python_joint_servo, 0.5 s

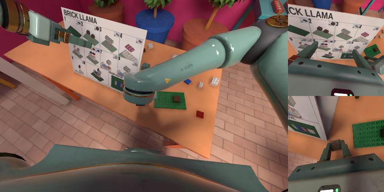R joints 108 4 -103 120 -149 103 81, 411 41 64, 37 6 -93, 12 -99 -1, 31. L joints 59 66 -15 131 -131 98 -10, 519 274 251, 61 -35 -71, -51 -86 0, 110. Torso joints 180. Base. Camera 205 6 453, 47 4 -88, 9 -100 0
right.servo_j([1.886, 0.069, -1.800, 2.103, -2.592, 1.802, 1.414])
right.gripper.move(0.031)
left.servo_j([1.025, 1.159, -0.265, 2.285, -2.287, 1.715, -0.173])
left.gripper.move(0.110)
torso.move(0.180)
base.move(0.000, 0.000, 0.000)

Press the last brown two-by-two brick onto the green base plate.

right.servo_j([1.897, 0.412, -1.881, 2.316, -2.658, 1.754, 1.409])
right.gripper.move(0.021)
left.servo_j([1.025, 1.160, -0.265, 2.284, -2.288, 1.715, -0.173])
